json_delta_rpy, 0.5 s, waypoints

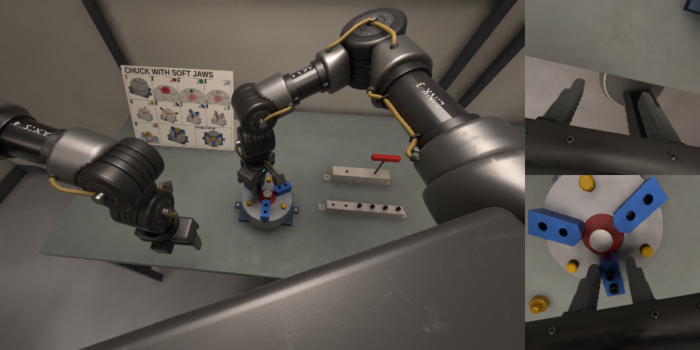R 453 -109 944, 1 0 -100, -60 80 0, 32. L 332 121 973, 0 0 -100, -38 -92 0, 69. Base. Head -17 56. Camera 118 -21 1510, 54 -17 -82, -30 -96 0

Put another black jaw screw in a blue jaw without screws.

{"right": {"position": {"x": -14.0, "y": -35.1, "z": 21.6}, "rotation": {"roll": 0.0, "pitch": 0.1, "yaw": 0.0}}, "left": {"position": {"x": 0.4, "y": 0.0, "z": -0.2}}, "base": {"forward": 0.2, "left": 0.0, "turn_left": 0.0}}
